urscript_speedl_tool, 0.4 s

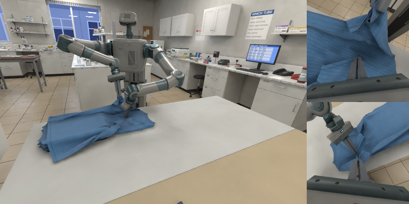R -247 402 1079, 21 87 -45, -96 26 6, 6. L -188 532 990, -27 88 38, 54 -19 82, 3. Base. Camera 555, 1 38 92, 100 -4 0

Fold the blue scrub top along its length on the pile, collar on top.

speedl(in_tool([0.000, 0.000, 0.000, 0.00, 0.00, 0.00]), a=5) # right
rq_move(240) # right
speedl(in_tool([0.003, 0.000, 0.000, 0.01, -0.02, 0.00]), a=5) # left
rq_move(194) # left
set_base([0.000, 0.000, 0.000])
